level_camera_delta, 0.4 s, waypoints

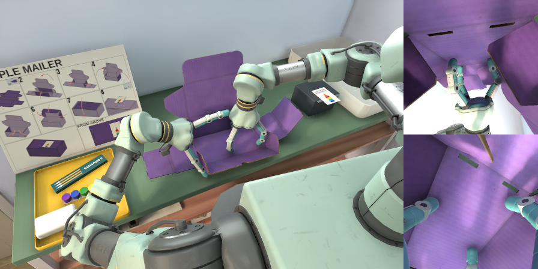R 134 649 594, 0 100 0, 34 0 -94, 100, tips 0 -57 146, 52 30 145, -49 31 145. L 27 598 555, 79 50 34, -54 31 78, 142, tips 0 109 127, 99 -54 126, -95 -55 129. Base. Camera 665, 0 73 69, 100 0 0

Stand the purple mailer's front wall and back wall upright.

R502515500500500500485t500501500i495497502m502496501 L501493513486498493500t500500500i496499503m509505506 B500500500
